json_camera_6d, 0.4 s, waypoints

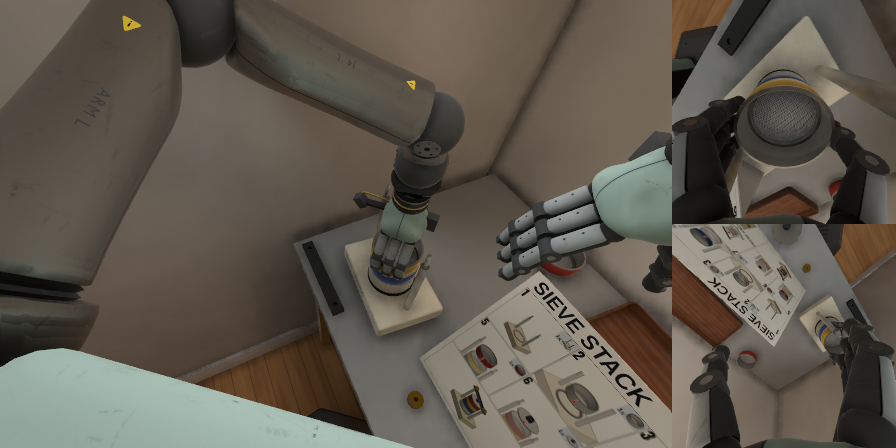R 265 45 340, 0 60 80, -97 -19 14, 126, tips 0 -75 145, 23 74 147, 0 74 147, -23 74 147. L 123 52 637, 1 61 80, 45 -71 54, 96, tips 0 58 145, 23 -51 147, 0 -56 146, -23 -51 147. Base. Camera 690, 0 -61 -80
{"right": {"position": [0.265, 0.045, 0.340], "rotation": [-0.238, 0.779, -0.581, -0.971, -0.189, 0.144], "gripper": 0.126, "thumb": [0.000, -0.075, 0.145], "index": [0.023, 0.074, 0.147], "middle": [0.000, 0.074, 0.147], "ring": [-0.023, 0.074, 0.147]}, "left": {"position": [0.123, 0.052, 0.637], "rotation": [-0.895, -0.352, 0.275, 0.447, -0.713, 0.540], "gripper": 0.096, "thumb": [0.000, 0.058, 0.145], "index": [0.023, -0.051, 0.147], "middle": [0.000, -0.056, 0.146], "ring": [-0.023, -0.051, 0.147]}, "base": [0.000, 0.000, 0.000]}

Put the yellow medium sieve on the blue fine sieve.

{"right": {"position": [0.264, 0.045, 0.340], "rotation": [-0.238, 0.778, -0.581, -0.971, -0.189, 0.145], "gripper": 0.126, "thumb": [0.000, -0.075, 0.145], "index": [0.023, 0.074, 0.147], "middle": [0.000, 0.074, 0.147], "ring": [-0.023, 0.074, 0.147]}, "left": {"position": [0.123, 0.052, 0.638], "rotation": [-0.895, -0.351, 0.276, 0.447, -0.714, 0.540], "gripper": 0.098, "thumb": [0.000, 0.059, 0.145], "index": [0.023, -0.052, 0.147], "middle": [0.000, -0.057, 0.146], "ring": [-0.023, -0.053, 0.147]}, "base": [0.000, 0.000, 0.000]}
